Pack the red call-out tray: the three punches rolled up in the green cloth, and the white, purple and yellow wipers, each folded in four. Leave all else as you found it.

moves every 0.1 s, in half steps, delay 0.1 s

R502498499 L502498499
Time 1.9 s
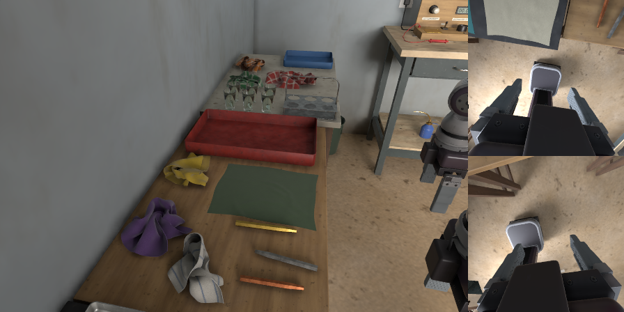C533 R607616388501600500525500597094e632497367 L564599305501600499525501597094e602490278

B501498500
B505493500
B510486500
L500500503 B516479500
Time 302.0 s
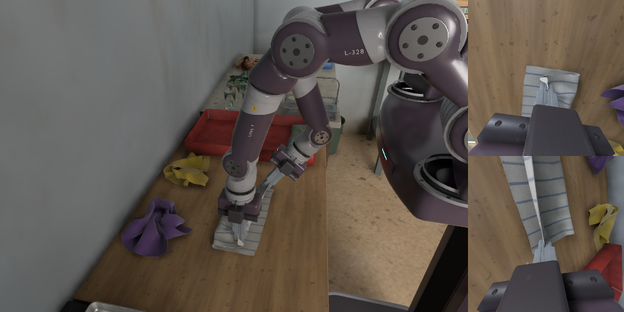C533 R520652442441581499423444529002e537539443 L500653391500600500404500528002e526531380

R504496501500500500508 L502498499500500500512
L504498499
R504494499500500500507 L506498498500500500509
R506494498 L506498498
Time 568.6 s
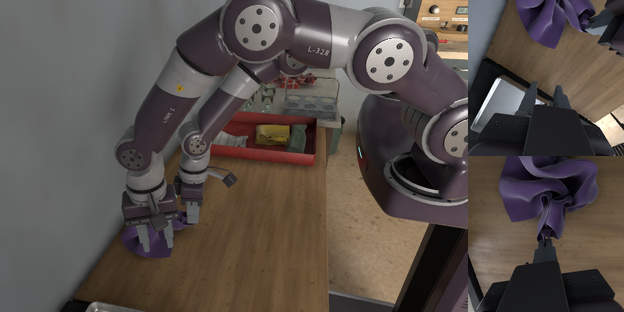C533 R471645400492600495498504600003e526544421 L459627362500600500597499524035e506517359

R516478514506466498500 L505502511
R516478514504464499500 L504502509
R516478514503464497500 L504502509
R518478514505464497500 L505502511501500502500
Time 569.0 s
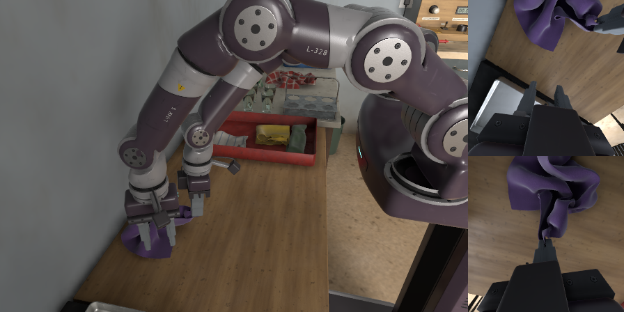C533 R473641403493600496474502596003e527538422 L459627364500600500597500524038e506518361

R519478516506464498500 L506502513
R516480514504464501500 L506504513
R516484514504464499500 L506506513
R516486514502464499500 L506510513
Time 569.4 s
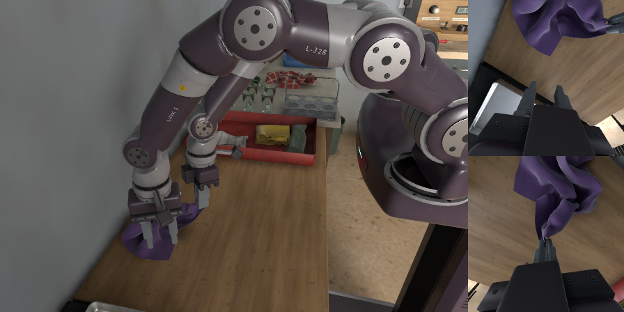C533 R476637406495600498449499586003e528532423 L460629366500600500597500524038e506518362

R514486515502464501500 L506512515
R514488515502464501500 L506512515
R514488515504464501500 L508510514
R514488515502464501500 L508510516
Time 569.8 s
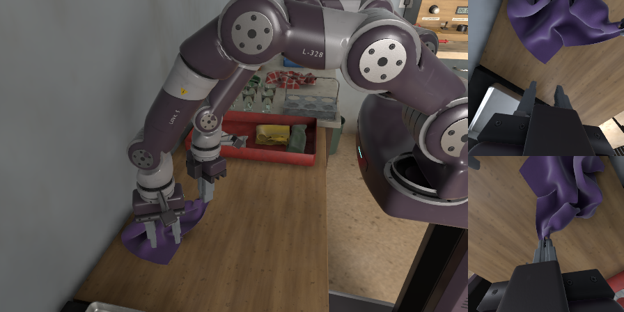C533 R479634408495600498430498571003e530528424 L460631369500600500597500524038e506520364

R516488514502464499500 L508510516
R516488514502464499500 L506512515
R514488515504466501500 L506512515500500500503
R512490513502468501500 L507510513
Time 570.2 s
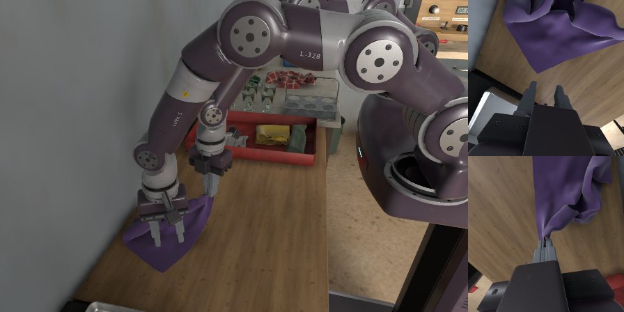C533 R482632411495600498411497546003e531524426 L462634372500600500597500524038e505522366

R511492511502474501500 L507508511
R510494508502482499500 L504504509
R507494504502488499500 L504502507
R503494503500494500500 L503500503
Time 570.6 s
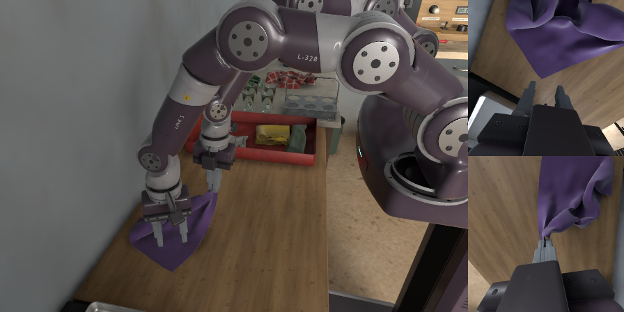C533 R484630414495600499404496528003e532521427 L462636374500600500597500524041e505523368

hold
hold
hold
L502500501500504500500
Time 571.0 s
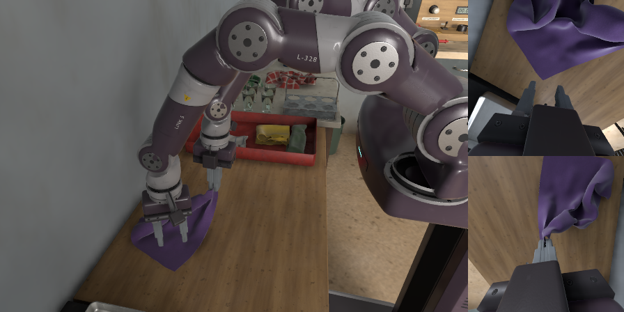C533 R484630414495600499403496526003e532521427 L463637375500600500597500524041e505524368

L502502499500510500500
L502506499500518500500
L502512499501524502500
L502516499501530502500
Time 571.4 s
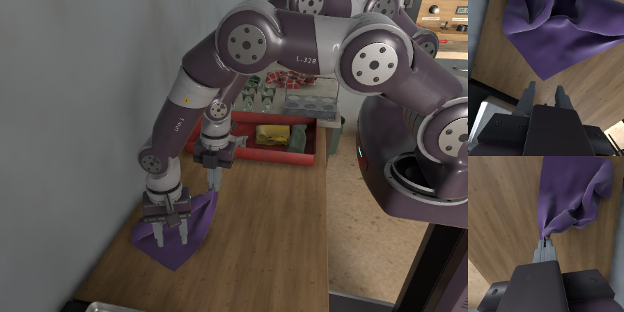C533 R484630414495600499403496526003e532521427 L463638375500600500599500514041e505524368

L502516499501534502500
L502516499499536502500
L504518499499538502497
L504518499501538502500
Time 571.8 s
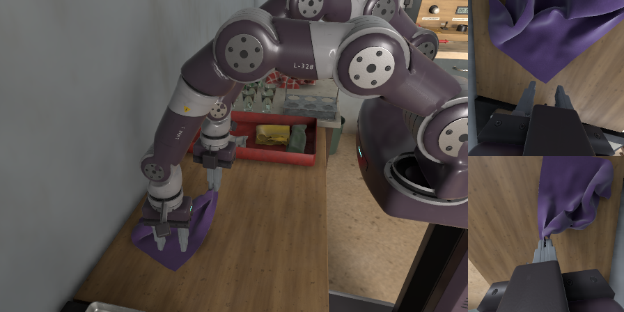C533 R484630414495600499403496526003e532521427 L462642374499600500599501488041e504527368

L501516498501536502500
L501516498501536502500
L502518499500536500500
L502518499499534502500
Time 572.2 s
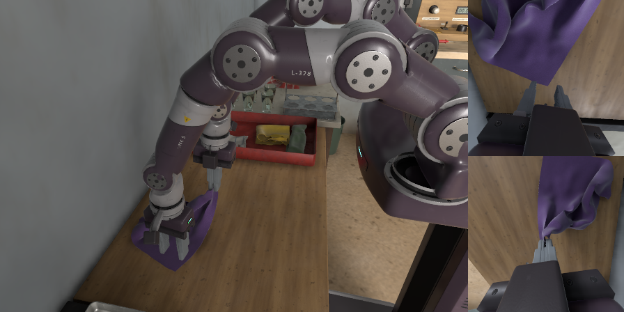C533 R484630414495600499403496526003e532521427 L463647374499600501592502461038e503530367

L502518499499534502500
L504520501501530502500
L502520499501522502500
L502520499500514500500
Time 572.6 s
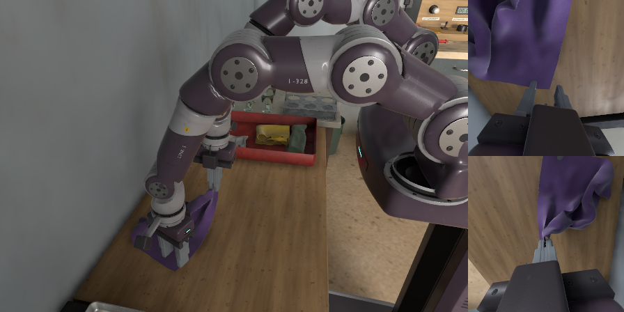C533 R484630414495600499403496526003e532521427 L463651374498600502581503441038e502534367

L502518501500508500500
R502498501500498500500 L501512502
L502508501
hold
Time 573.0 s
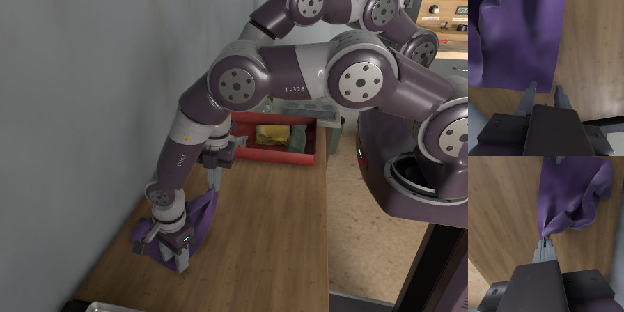C533 R484630414495600499403496525003e532521427 L463655373498600502577502437038e501538367

hold
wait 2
L502500501
L502502501
L502504501
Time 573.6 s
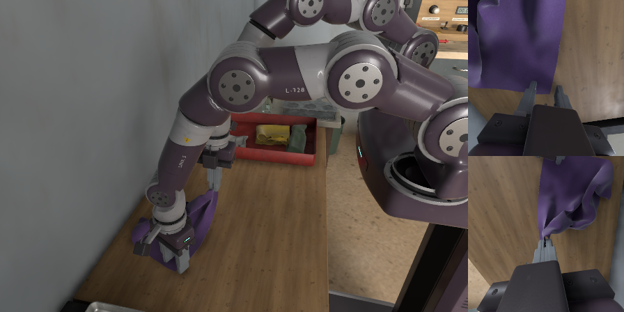C533 R484630414495600499403496525003e532521427 L463656373498600502577503437038e501539367

L500504500
L500502500
L502502501
L502500501
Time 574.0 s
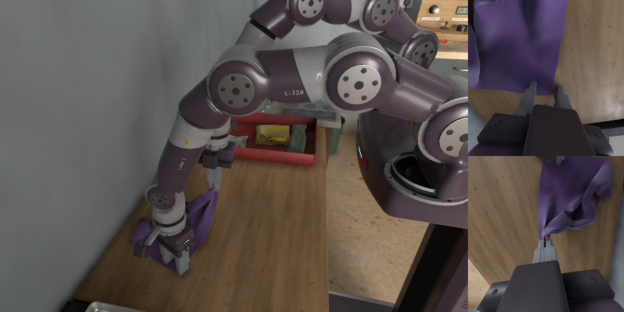C533 R484630414495600499403496525003e532521427 L462657373498600502577503437038e501540367

hold
hold
hold
L502502501
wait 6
L502504501500502500496
L501502504
L499502504501500502494
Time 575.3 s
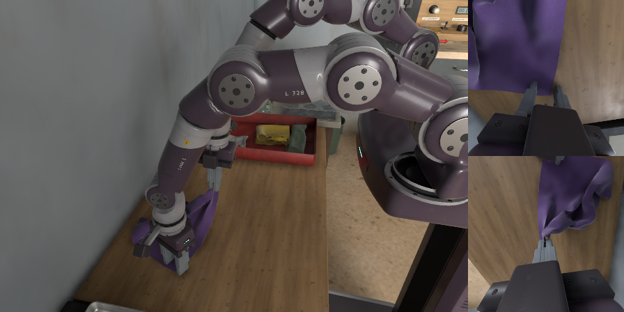C533 R484630414495600499403496525003e532521427 L462657373498600502577502436034e501540367

L499502504
L499502504500500500496
L497502505
L499502504500500500496
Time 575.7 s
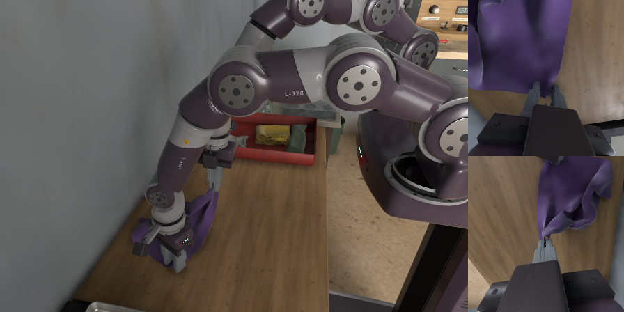C533 R484630414495600499403496525003e532521427 L462657374498600502577503436026e501540367

L499502504
L501504504500500500497
L499504504
L501502504499500498496
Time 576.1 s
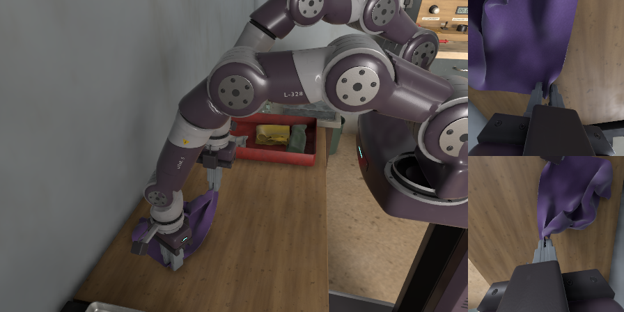C533 R484630414495600499403496525003e532521427 L461657375497600502577503436018e501541368

L499502504
L501504504500500500496
L501504504
L501504504500500500497
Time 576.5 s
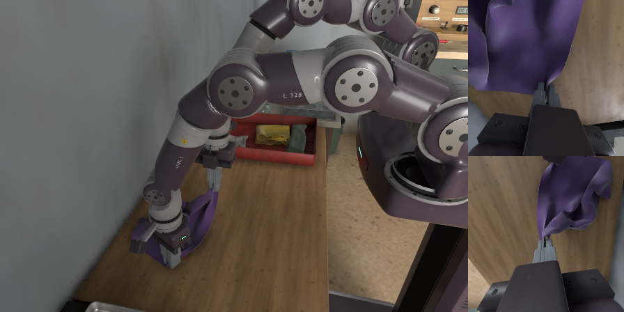C533 R484630414495600499403496525003e532521427 L460657376497600502577503436010e501541368

L499502504
L499504504499500498503
hold
hold
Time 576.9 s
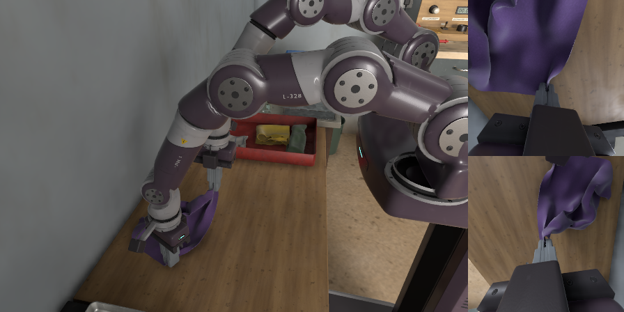C533 R484630414495600499403496525003e532521427 L459657376498600501577502436005e500542369

R502500499 L502502499
hold
L502502501500500500497
hold
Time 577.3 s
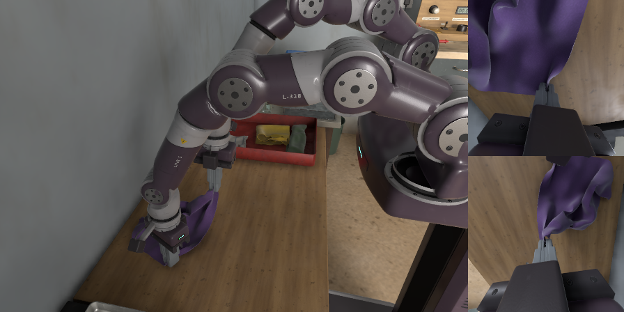C533 R484630414495600499403496525003e532521427 L459657376498600501577502436005e500542369

L502502499500500500505
R502498501 L502502499500500500505
hold
L502502501500500500497
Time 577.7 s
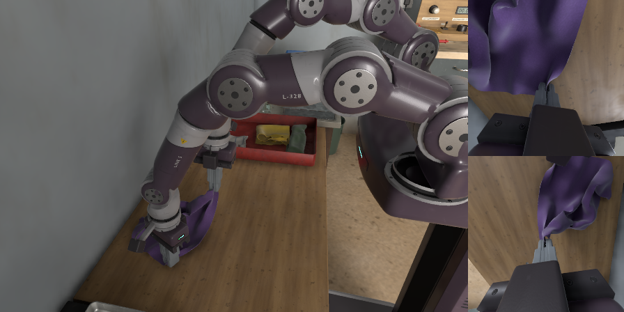C533 R484630414495600499403496525003e532521427 L459657376498600501577502436006e500542369

hold
L504502499500500500504
L504502499500500500495
hold
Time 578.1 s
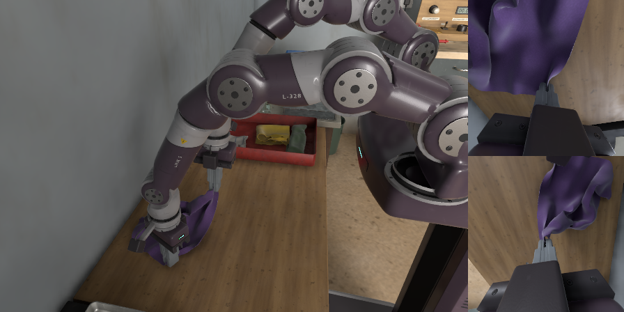C533 R484630414495600499403496525003e532521427 L459657376498600501577502436004e500542369

hold
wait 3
R502496501 L504498501500498500500
R501492504 L506490500
R502488508 L508478500499496498500
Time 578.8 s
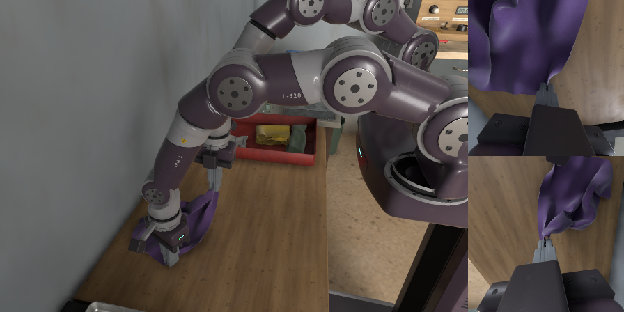C533 R484630414495600499403496525003e532521427 L459657376498600501577503437003e501542369

R505486511 L511466501499494498500
R506482513501500502500 L511458503499492498500
R506478513 L513454503499490498500
R504478515 L515450502499490498500
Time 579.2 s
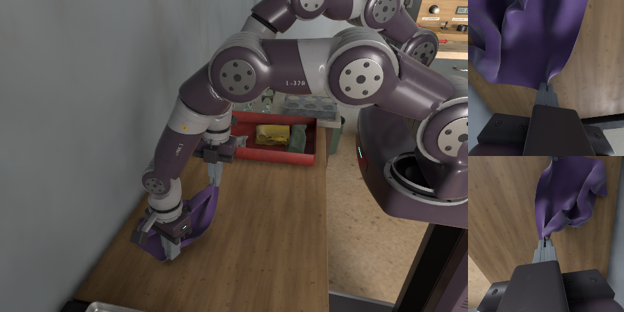C533 R484627416495600499403495525003e533518428 L461651376498600501580502440003e502536369

R505476517 L516448504499490498500
R508470521 L517444508499490498500
R512464524 L520438513499490498500
R516458529 L527430518499488498500
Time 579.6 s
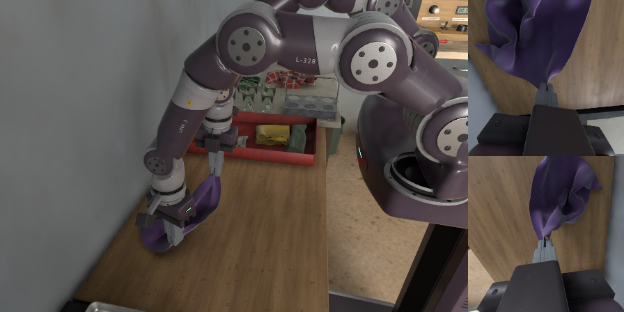C533 R485622419495600499403495525003e535514431 L464640377499600501584501446003e505525369

R517452535 L530426521499486498500
R520448536 L531424525499484498500
R520446536501500498500 L534420526499484498500
R520446536 L536420526499486498500
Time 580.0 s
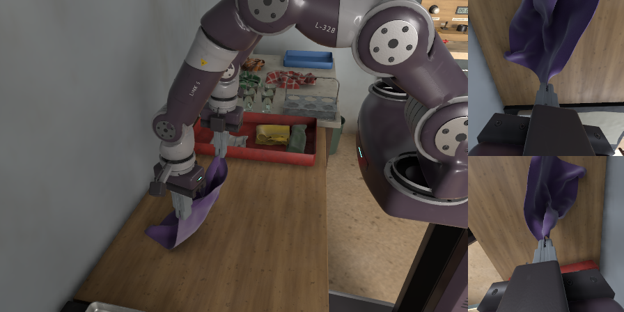C533 R489611427494600499403495525003e540505435 L470622382499600500590501456003e512512371

R520446538 L534420526501486498500
R522448538 L534422526501486498500
R523448539501500498500 L537424530499486498500
R530454542 L542432532499488498500
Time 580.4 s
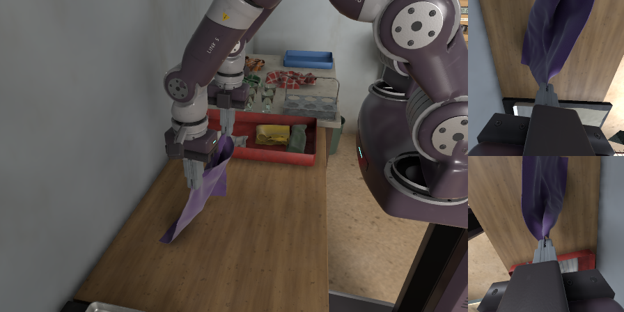C533 R493600435495600499403495525003e547497440 L477606387499600500594501466003e522499372

R537460546501500498500 L547442537501490498500
R546466550501500496500 L554454546501492498500
R554472554500500494500 L559462553
R559476557 L562468556499498498500
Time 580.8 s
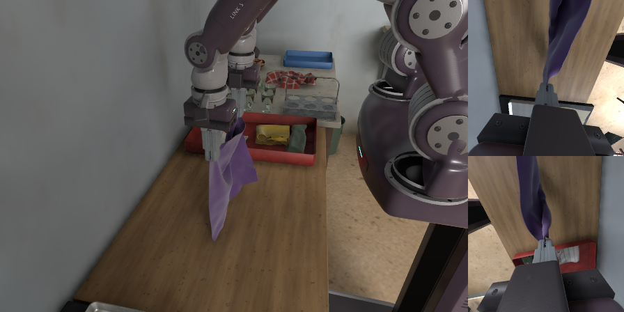C533 R501592445497600499403498525003e555489445 L487594396500600500596501472003e533490374

R561478558501500496500 L564472555501498498500
R561478558500500494500 L566472555502496499500
R560480556 L566472555
R555482550501498496500 L559476551
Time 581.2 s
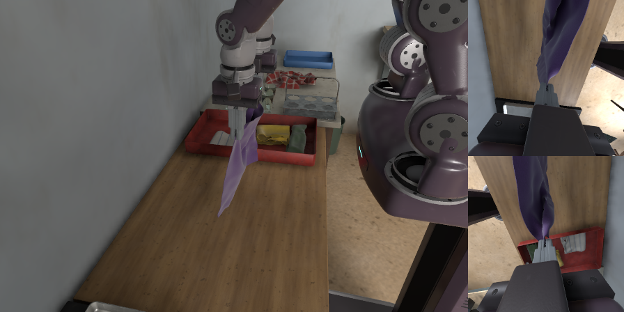C533 R514587457500600499403500526003e564484451 L500588408499600500597501474003e543485377

R547484543501498496500 L551480542501498498500
R533488531501500496500 L535484530
R522492519 L524490519
R513496509501500498500 L513494509
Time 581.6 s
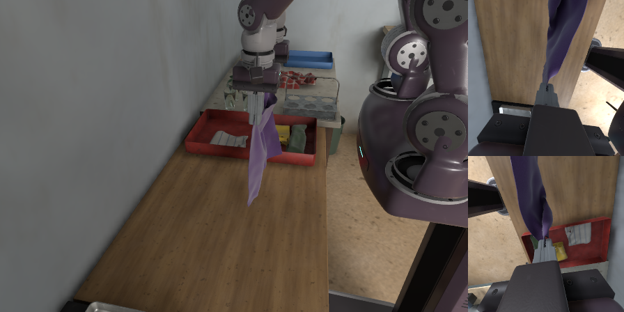C533 R522584466502600498403502525003e571481454 L510584416499600500597501475003e549483379

hold
hold
R501498498
hold
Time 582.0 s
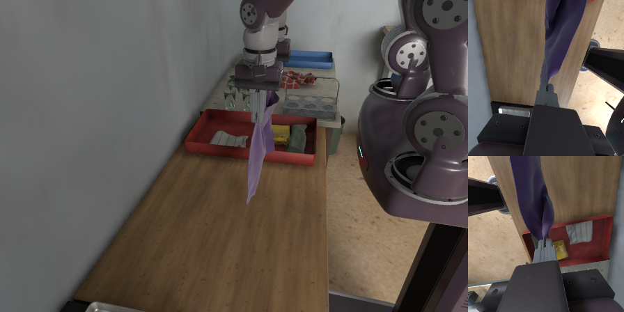C533 R523584467503600499403503525003e572480454 L510584417500600500597500475003e550483380

hold
R501498498 L501500498
R501498496 L501500496
hold
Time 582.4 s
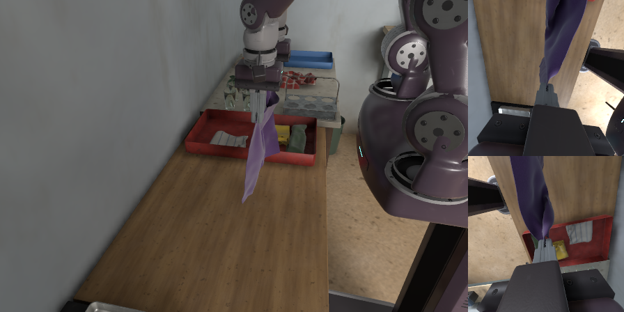C533 R523584466503600499403503525003e572480454 L510584417500600500597500475003e550483380

hold
hold
hold
hold
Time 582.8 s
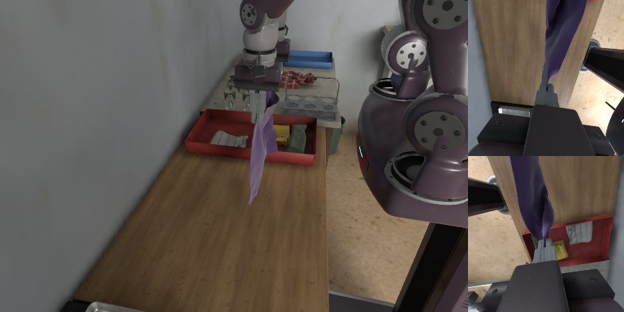C533 R523584466503600499403503525003e572480454 L510584416500600500597500475003e550483380

hold
hold
hold
hold
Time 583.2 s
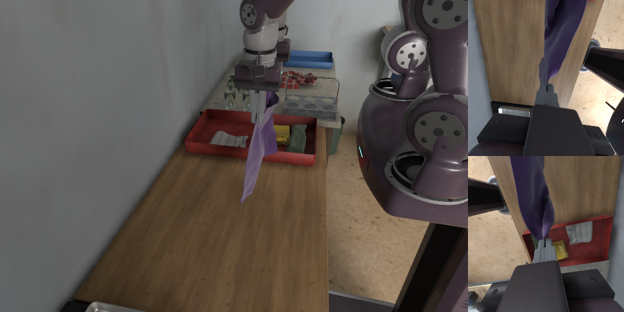C533 R523584466503600499403503525003e572480454 L510584416500600500597500475003e550483380

hold
hold
hold
hold
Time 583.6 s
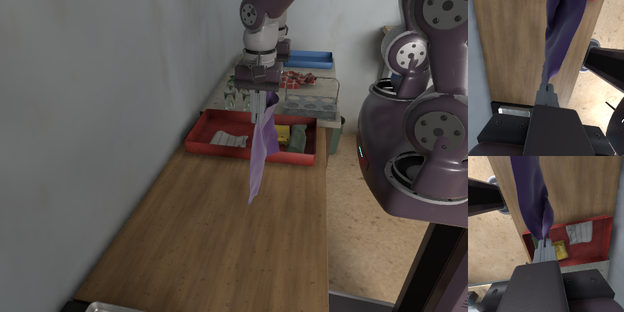C533 R523584466503600499403503525003e572480454 L510584416500600500597500475003e550483380

hold
hold
hold
hold
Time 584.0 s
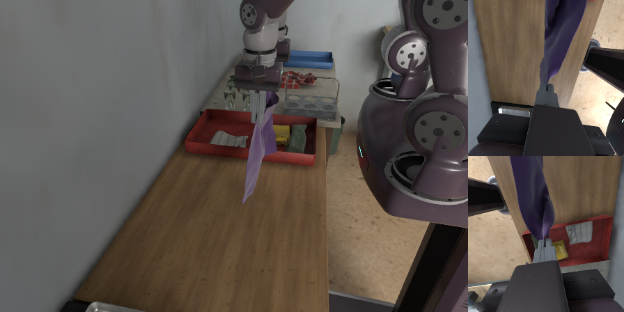C533 R523584466503600499403503525003e572480454 L510584416500600500597500475003e550483380

hold
hold
hold
hold
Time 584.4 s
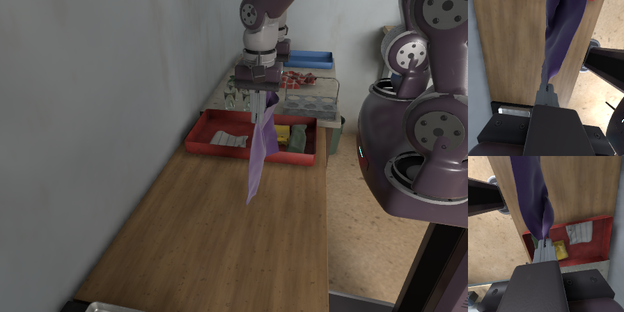C533 R523584466503600499403503525003e572480454 L510584416500600500597500475003e550483380

hold
hold
hold
hold
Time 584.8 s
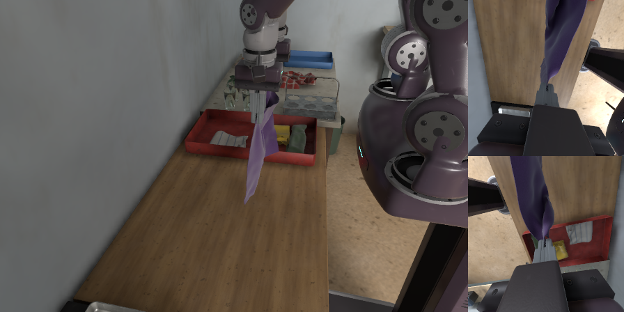C533 R523584466503600499403503525003e572480454 L510584416500600500597500475003e550483380

hold
hold
hold
hold
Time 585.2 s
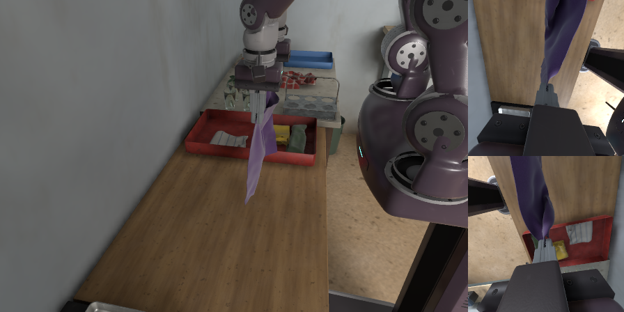C533 R523584466503600499403503525003e572480454 L510584416500600500597500475003e550483380

hold
hold
hold
hold
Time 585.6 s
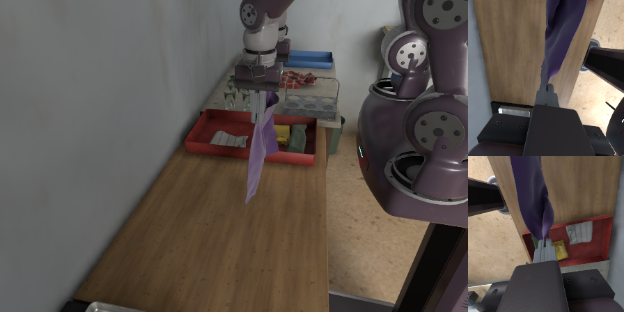C533 R523584466503600499403503525003e572480454 L510584416500600500597500475003e550483380

hold
hold
hold
hold
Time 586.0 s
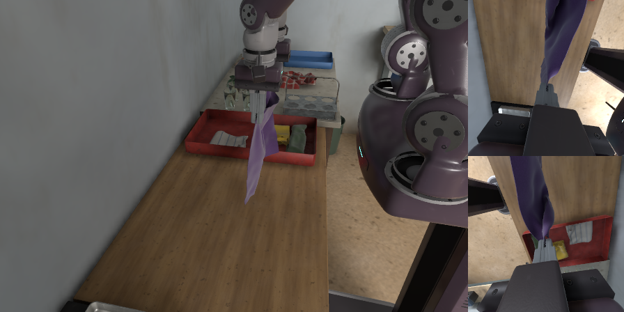C533 R523584466503600499403503525003e572480454 L510584416500600500597500475003e550483380

hold
hold
hold
hold
R503500497
